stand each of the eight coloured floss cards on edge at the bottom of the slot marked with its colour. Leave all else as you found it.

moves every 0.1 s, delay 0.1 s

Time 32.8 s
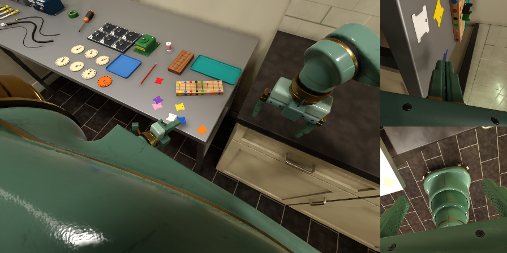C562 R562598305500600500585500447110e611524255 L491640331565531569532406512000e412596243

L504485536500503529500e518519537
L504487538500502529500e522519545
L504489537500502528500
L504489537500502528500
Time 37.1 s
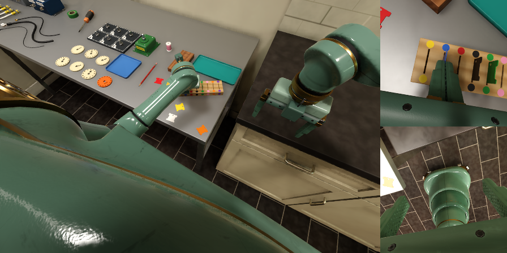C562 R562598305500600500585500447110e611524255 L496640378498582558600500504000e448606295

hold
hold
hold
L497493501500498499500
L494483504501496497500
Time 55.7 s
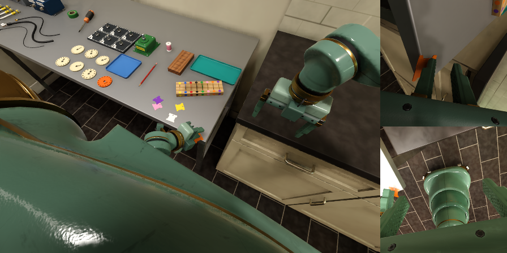C562 R562598305500600500585500447110e611524255 L512645322562560550547420538024e420603251

L488493477509499488500
L486497474512499485500
L488501478513499485500
L491509484512499485500
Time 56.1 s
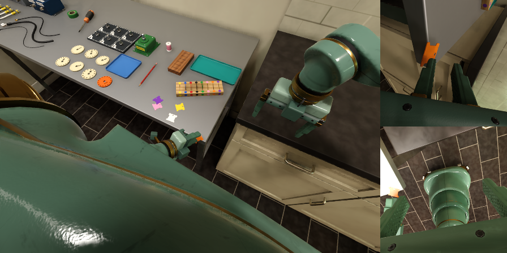C562 R562598305500600500585500447110e611524255 L508642315569546556535411529024e416598241

L494514489511499487500
L497515495509499489500
L500512501507499492500
L505507510504500495500
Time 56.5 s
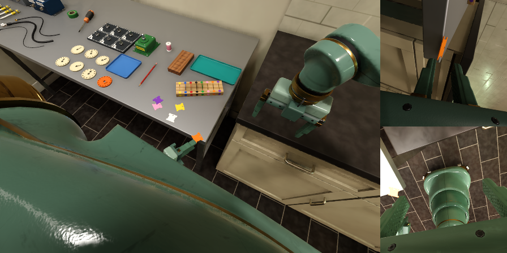C562 R562598305500600500585500447110e611524255 L506647309575523562517403515024e418597235

L508502516
L507499514
L504498508
hold
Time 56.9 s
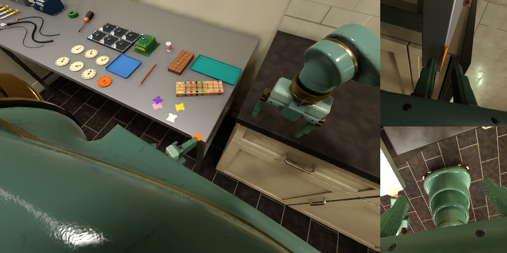C562 R562598305500600500585500447110e611524255 L508649314576517563513401511024e421600239

hold
L500500500
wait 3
L499499500501500501476
hold
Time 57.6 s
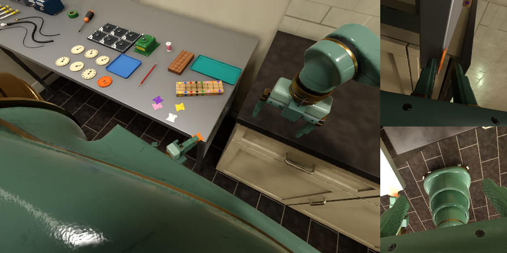C562 R562598305500600500585500447110e611524255 L508649315576517563513402512024e421600240

hold
L500499499
L500498500
L502489505499501505500
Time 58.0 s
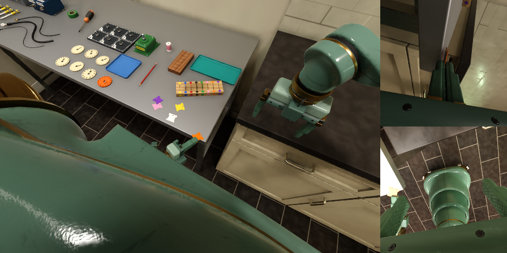C562 R562598305500600500585500447110e611524255 L508648315576518563514402511000e421600240

L504480512498502511500
L508476523496504518500
L511478533495506523500
L513481540495506526500e493509571
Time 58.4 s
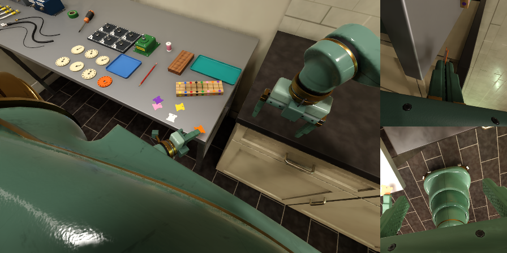C561 R562598305500600500585500447110e611524255 L511640322573534559532406514000e417600244

L513485543495506528500e506509579
L513488544495506529500
L514489544494507528500
L514490545494507528500
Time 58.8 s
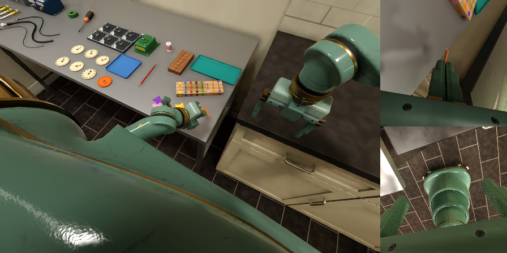C562 R562598305501600500585499447110e611524255 L517635340558564550566427516000e420604274

L514491546494507528500
L515493546495507528500
L515494546495507528500
L514498545495507528500
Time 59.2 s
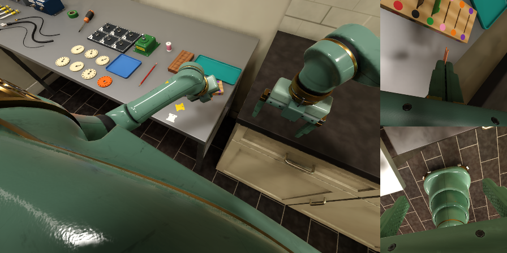C562 R562598305501600500585499447110e611524255 L523632360533586540591460513000e441602301

L513500543495506527500
L510504535496505523500
L507508526497504517500
L503510516499502510500
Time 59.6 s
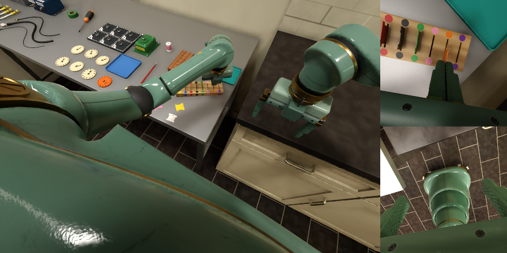C562 R562598305500600500585499447110e611524255 L527633376503595531600495507000e465591317

L501509509
L500506504
hold
hold
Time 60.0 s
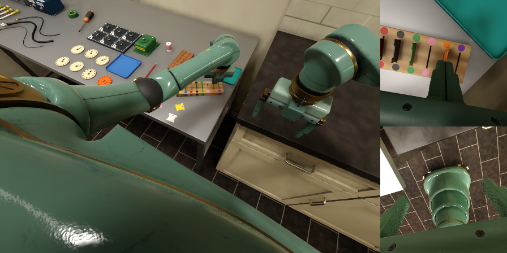C562 R562598305500600500585500447110e611524255 L528636380498595530600501506000e472586320

hold
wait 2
L500501498
L500502497
L500503497
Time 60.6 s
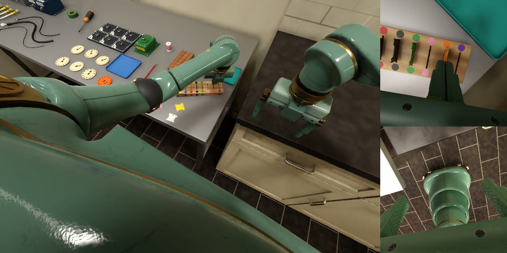C562 R562598305500600500585500447110e611524255 L528637380498595531600500506000e472586319

L500504498
L500503497
L500502495
L500500496497500500500
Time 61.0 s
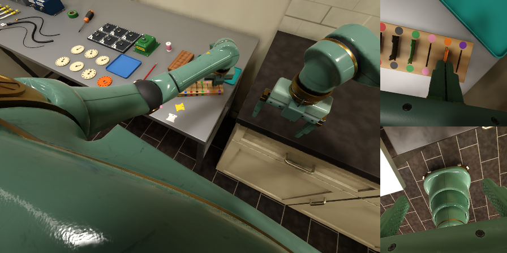C562 R562598305500600500585500447110e611524255 L528638378498595531600500506000e471587319

L500501499493500499500
L500502501492500499500
L500504502494500500500
L500505501497500500500
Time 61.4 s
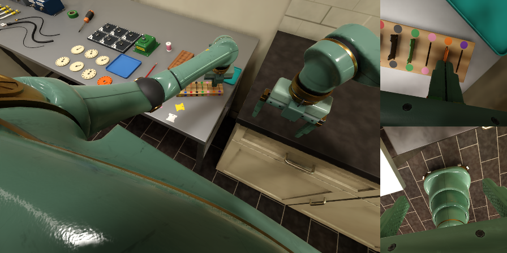C562 R562598305500600500585500447110e611524255 L528639378499597522600500506000e473586319

L500504501498499500500
L499505501498500500500
L499505501
L500503501
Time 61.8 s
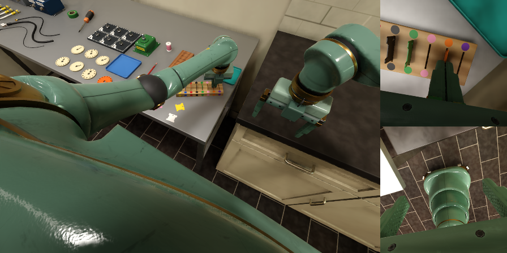C562 R562598305500600500585500447110e611524255 L528641379499598519600500506000e475584320

L500500500
hold
hold
L499500499
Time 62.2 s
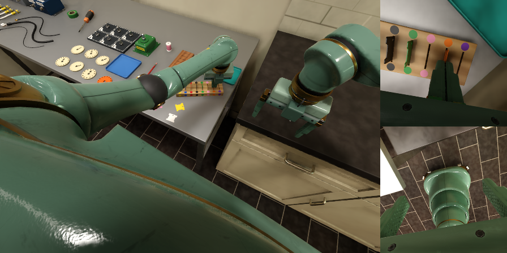C562 R562598305500600500585500447110e611524255 L529641379499598519600500506000e475584320

hold
hold
L500500500500500500513
hold
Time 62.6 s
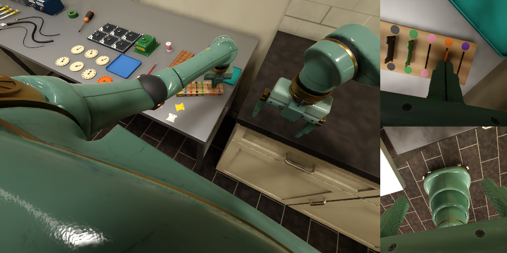C562 R562598305500600500585500447110e611524255 L528641379499598519600500506000e475584320

hold
hold
L498494498500499499500
L493484496501498497500
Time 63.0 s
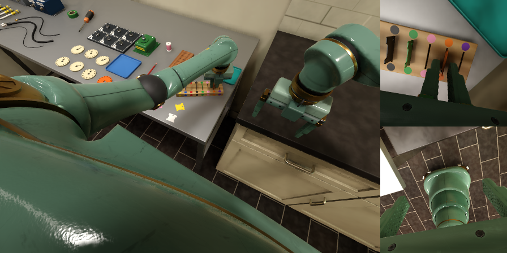C562 R562598305500600500585500447110e611524255 L528641379499598519600500506013e475584320

L485479494502494492500
L477484490504490484500
L470491487505486479511
L468497485505485478500
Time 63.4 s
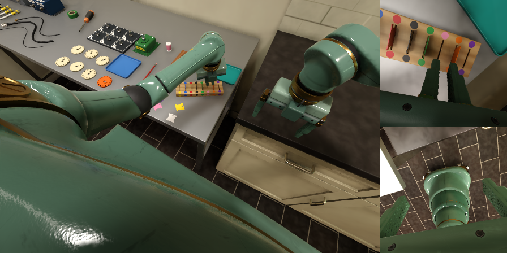C562 R562598305500600500585500447110e611524255 L521634376512596524597484516013e463591317

L468501485505484477500
L469504485505485477500
L469505486505485477500
L470506486506485477500
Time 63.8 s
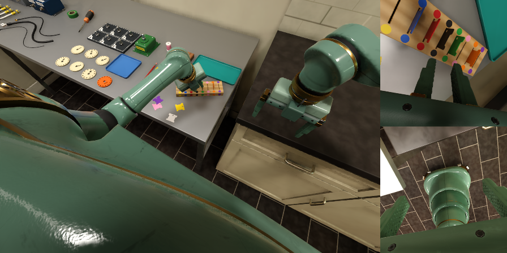C562 R562598305500600500585500447110e611524255 L509635370535586536582453533024e440600304

L471508486506484476500
L472509487506484477500
L475511489505486480500
L481512492505490485500
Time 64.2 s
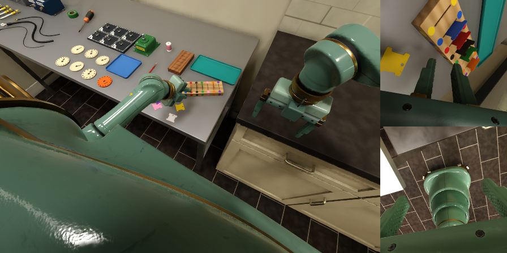C562 R562598305500600500585500447110e611524255 L497638364551568552553427543024e424604283

L488510496503494491500
L494506498502497496500
hold
hold
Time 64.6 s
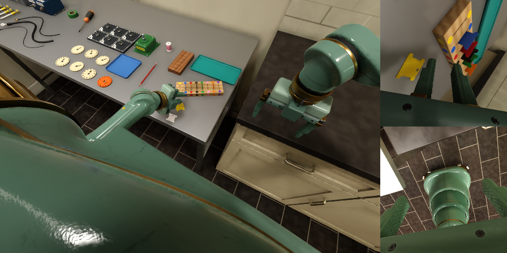C562 R562598305500600500585500447110e611524255 L493641362555560559541420543024e420604272

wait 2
L500500500
L500506499499500500500
L500512498
L500513498
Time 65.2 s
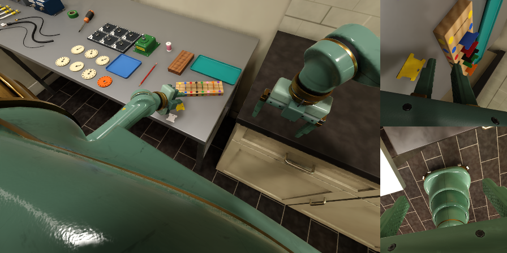C562 R562598305500600500585500447110e611524255 L493642362554560559541420543024e420604272

L500509499
L503506495
L507505489
L512504478499500500500
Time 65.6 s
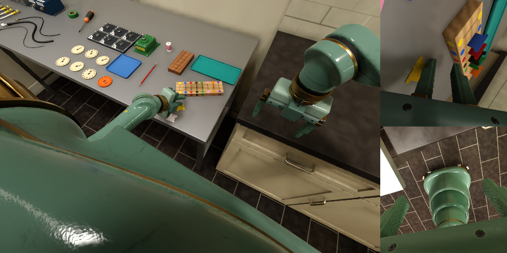C561 R562598305500600500585500447110e611524255 L493645362555560559541420543023e421605272

L515503468
L512503462
L507502460
L499502460
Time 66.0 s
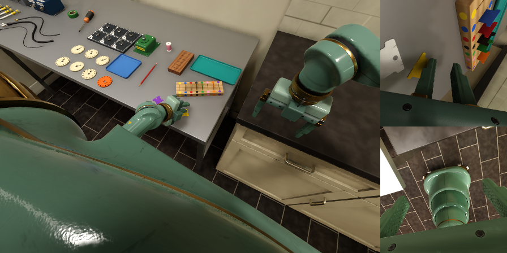C562 R562599305500600500585500447110e611524255 L498645353555559559540420543023e425606261

L494502461
L491503467
L490502476
L493502487
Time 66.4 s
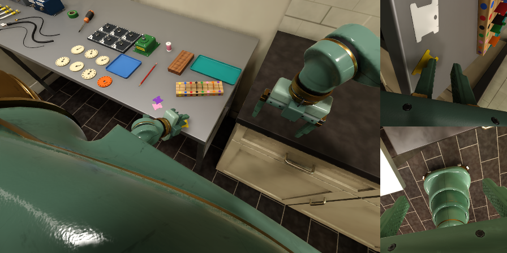C562 R562598305500600500585500447110e611524255 L497645336555560559541420544023e423603247

hold
hold
hold
L498502496
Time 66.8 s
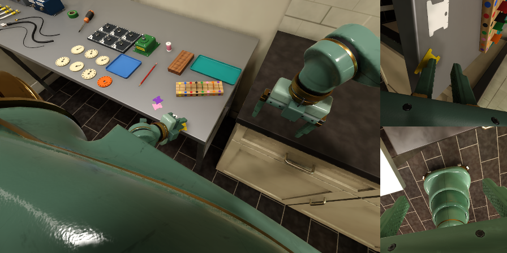C562 R562598305500600500585500447110e611524255 L495645333555560559541420544023e421602244

L496503492
L496503491
L496502492
L497497495
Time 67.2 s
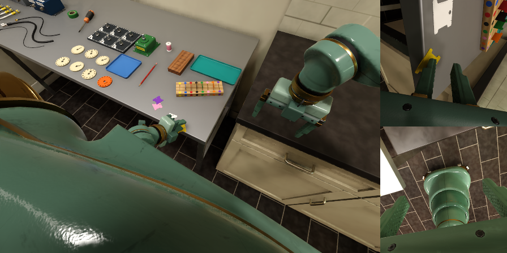C562 R562598305500600500585500447110e611524255 L494645331555559559540420543023e421601242

L498492496500500500500
L495490491505499495500
L490493484511499490500
L487497480514499487500
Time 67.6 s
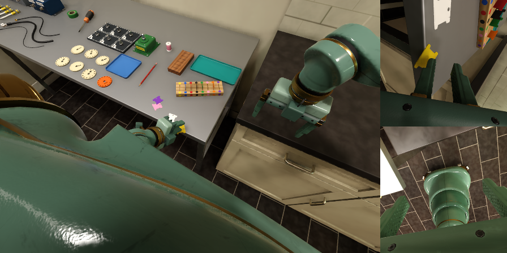C562 R562598305500600500585500447110e611524255 L493643327557555561537416540024e419599239

L487502481515499486500
L489509485514499487500
L492514490513499489500
L496515496510500491500
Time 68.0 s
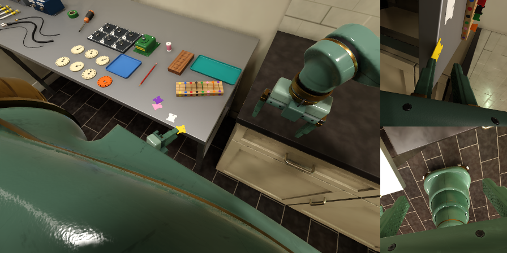C562 R562598305500600500585500447110e611524255 L488644321564533570522406525024e411592235

L499513502508500493500
L504507511
L508501516501500498500
L508499513
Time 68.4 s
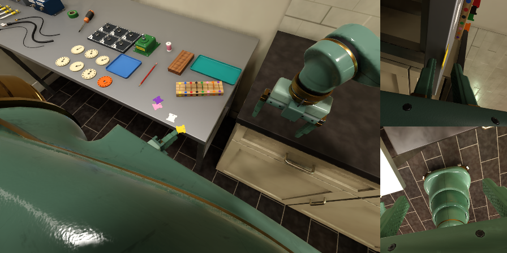C562 R562598305500600500585500447110e611524255 L488649323566518573512402513024e412595240

L504499507
hold
L500499501
hold
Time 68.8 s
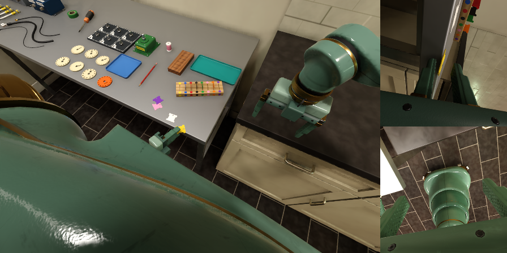C562 R562598305500600500585500447110e611524255 L490649326566517573511402513024e413597243

hold
L500499499501499501500
L499497499501499501476
hold
hold
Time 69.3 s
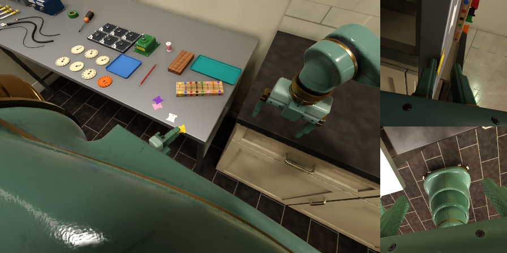C562 R562598305500600500585500447110e611524255 L490648325565517574512402513007e413597242

hold
L500498501500500501500
L500489504500501505500
L500479509500501511500
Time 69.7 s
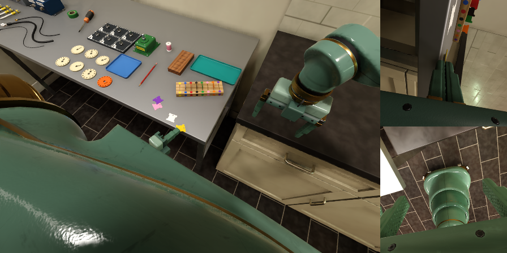C562 R562598305500600500585500447110e611524255 L490648326565518574513402513000e413597242

L500476518500502519500
L501477526499502525500
L500480532499503527500
L499483534499503528500e512515523
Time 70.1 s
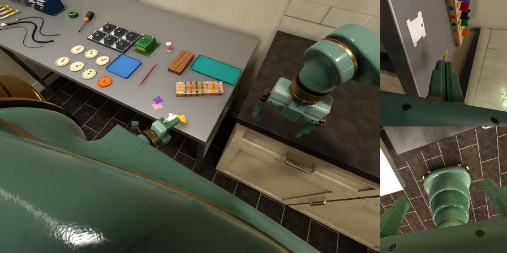C562 R562598305500600500585500447110e611524255 L490638334559537572541410513000e414597240

L499485535500503529500e514517534
L499486536500502529500e518518541
L500488536499502528500
L500489536499502528500
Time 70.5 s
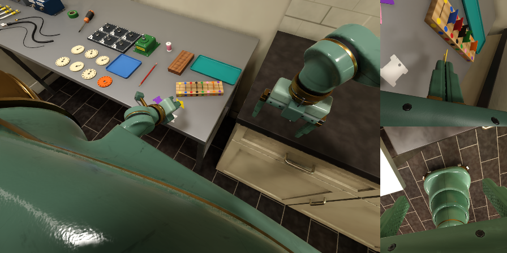C562 R562598305500600500585499447110e611524255 L490633347545556570570430511000e420603252

L499492536499502529500
L499493537499502529500
L500497536499502529500
L499500534499502528500
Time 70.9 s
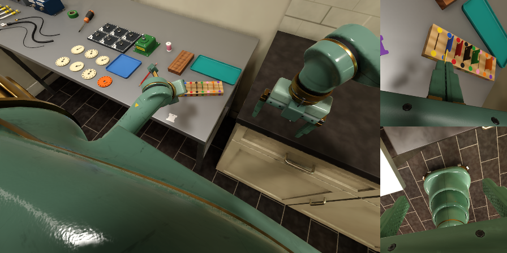C562 R562598305501600500585499447110e611524255 L490629363521570568593463509000e432608273

L499505528499502524500
L499508521500502518500
L499510513500501510500
L499509507e500497509
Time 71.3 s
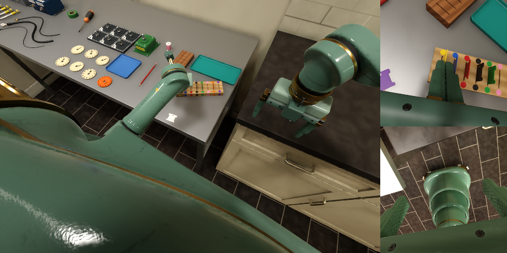C562 R562598305500600500585499447110e611524255 L489631375498574567600497507000e443608287

L500506503
L500502501500500500500
hold
hold
L500500499
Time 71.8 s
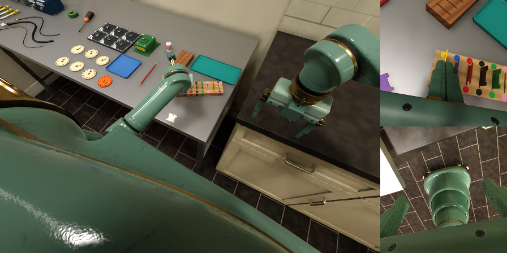C562 R562599305500600500585500447110e611524255 L489633377495574567600500507000e443607289

L500502499
L500504499501501500500
L500506500
L500506500500502500500
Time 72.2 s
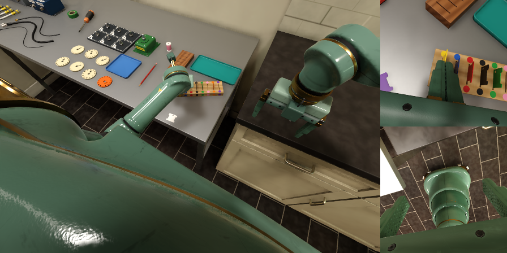C562 R562599305500600500585500447110e611524255 L489635377496574567600500506000e442607289

L500505500
L501505499
L500505498
L500503496
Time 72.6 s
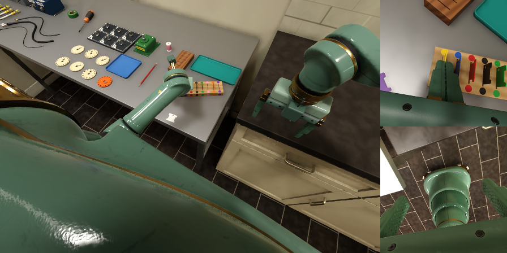C562 R562599305500600500585500447110e611524255 L490637377497574567600500504000e441607289

L500500495
L500501497496500499500
L500502500492500499500
L500503502492500500500
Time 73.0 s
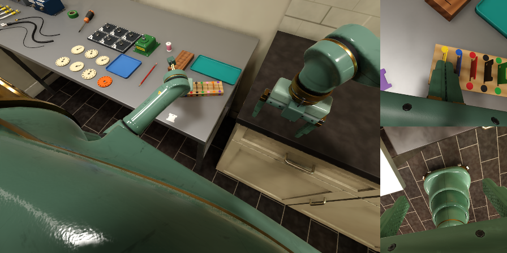C562 R562599305500600500585500447110e611524255 L490638376497576565600500504000e441607288

L500504502495500500500
L500505501497500500500
L500505501498500500500
L500506501498500500500
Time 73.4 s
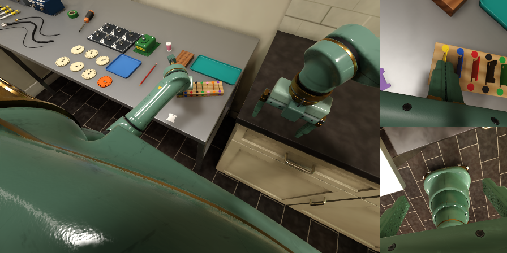C562 R562599305500600500585500447110e611524255 L490640377497580559600500504000e444607290

L500504501
hold
hold
L500500500500500500500
hold
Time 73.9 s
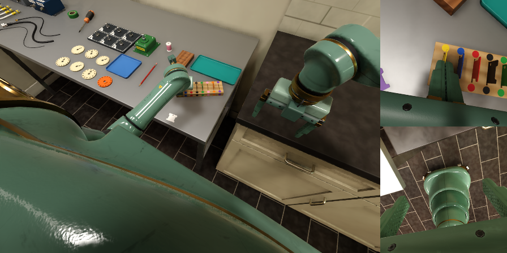C561 R562599305500600500585500447110e611524255 L490641377497581559600500505000e444607291

hold
hold
L500500500500500500513
hold
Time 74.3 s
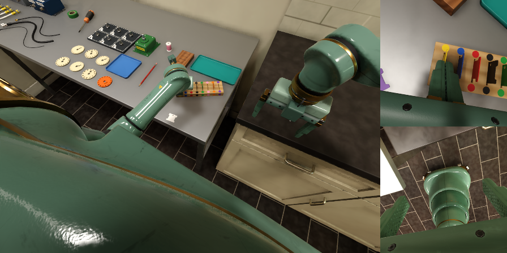C562 R562599305500600500585500447110e611524255 L490640377497581559600500505000e444607291

hold
hold
L500497500
L499485500499500500500
L498470499499500499500
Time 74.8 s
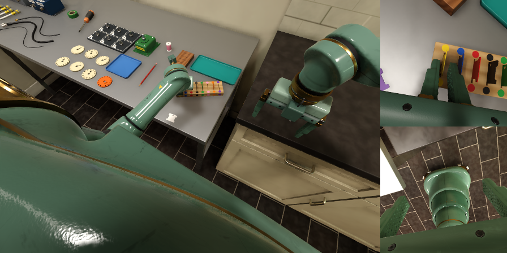C562 R562599305500600500585500447110e611524255 L490641377497581559600500505013e445607291

L497452499500499497500
L494444498500496494511e517500503
L488449496500491487500e515501498
L483467494500487480500
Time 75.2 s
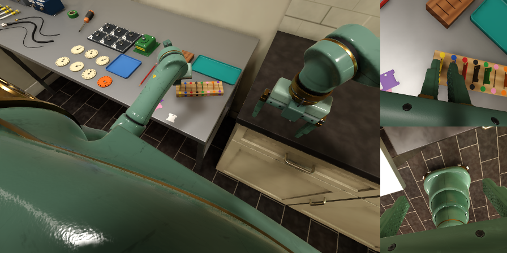C562 R562599305500600500585500447110e611524255 L488623377500581558600495507024e449607291

L480490494500484475500
L479509494499483474500
L479522493499483474500
L480529493500483473500
